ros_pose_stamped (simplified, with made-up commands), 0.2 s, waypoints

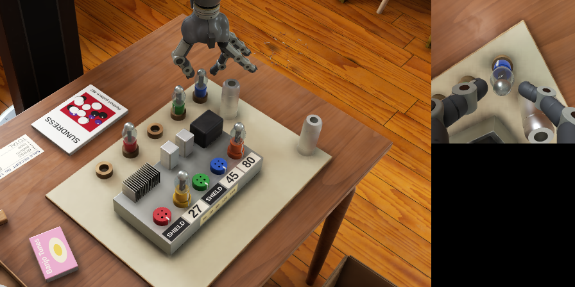R 478 196 115, 0 0 -100, 38 92 0, 39, tips 0 -32 175, 30 125 157, 0 30 178, -30 122 159. Camera 1353 -516 1131, -49 44 -75, 60 79 7
pose: {position: {x: 0.4783, y: 0.1955, z: 0.1155}, orientation: {x: 0.194, y: 0.981, z: 0.000, w: 0.001}}
gripper: {position: 0.0387}
thumb: {thumb_x: 0.0000, thumb_y: -0.0319, thumb_z: 0.1753}
index: {index_x: 0.0303, index_y: 0.1246, index_z: 0.1569}
middle: {middle_x: 0.0000, middle_y: 0.0301, middle_z: 0.1779}
ring: {ring_x: -0.0303, ring_y: 0.1220, ring_z: 0.1594}

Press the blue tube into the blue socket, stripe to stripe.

pose: {position: {x: 0.4783, y: 0.1957, z: 0.1073}, orientation: {x: 0.194, y: 0.981, z: 0.000, w: 0.002}}
gripper: {position: 0.0168}
thumb: {thumb_x: 0.0000, thumb_y: -0.0211, thumb_z: 0.1753}
index: {index_x: 0.0303, index_y: 0.1245, index_z: 0.1566}
middle: {middle_x: 0.0000, middle_y: 0.0185, middle_z: 0.1779}
ring: {ring_x: -0.0303, ring_y: 0.1257, ring_z: 0.1558}
